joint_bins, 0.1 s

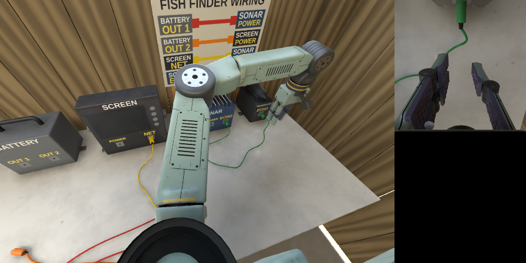R joints 14 107 90 78 78 93 87, 591 -477 903, 9 0 -100, 1 -100 0, 32. Torso joints 591. Base. Head -17 47. Camera 232 -24 1321, 66 -20 -73, -30 -95 0

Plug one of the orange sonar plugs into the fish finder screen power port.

128 128 127 132 127 128 124 67 128 128 128 128 128 128
